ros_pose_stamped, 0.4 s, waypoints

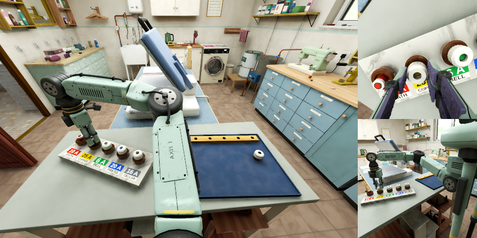R 651 382 93, 0 0 -100, -65 -76 0, 34. Base. Camera 243 -1 503, 80 -1 -60, -1 -100 0
pose: {position: {x: 0.6511, y: 0.3815, z: 0.0931}, orientation: {x: 0.938, y: -0.347, z: -0.001, w: 0.001}}
gripper: {position: 0.0342}
base: {forward: 0.0000, left: 0.0000, turn_left: 0.000}

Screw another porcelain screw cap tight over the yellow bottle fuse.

pose: {position: {x: 0.6512, y: 0.3816, z: 0.0929}, orientation: {x: 0.692, y: -0.721, z: 0.001, w: -0.001}}
gripper: {position: 0.0288}
